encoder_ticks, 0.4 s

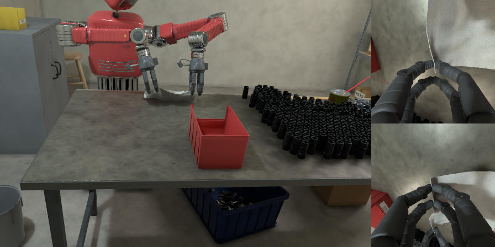R joints 111 -5 -87 75 80 -76 -101, 591 195 837, 32 26 -91, -94 -1 -33, 0, tips 18 -7 148, 18 6 147, -18 7 148, -18 -5 147. L joints -30 117 44 105 97 -65 36, 593 393 833, 33 0 -94, -94 0 -33, 0, tips 20 7 148, 18 -5 148, -18 -4 147, -18 5 148. Torso joints 218. Camera 1848 148 1298, -88 15 -44, 13 99 8
3317,1992,1059,2902,2959,1182,897,0,18,-7,148,18,6,147,-18,7,148,-18,-5,147,1711,3384,2543,3246,3147,1304,2460,0,20,7,148,18,-5,148,-18,-4,147,-18,5,148,218

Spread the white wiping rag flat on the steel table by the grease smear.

3287,1914,1026,2655,2931,1272,738,0,18,32,118,18,-43,104,-18,-43,103,-18,44,104,1582,3491,2567,3058,3167,1434,2393,0,18,-32,119,18,45,102,-18,44,103,-18,-44,102,218
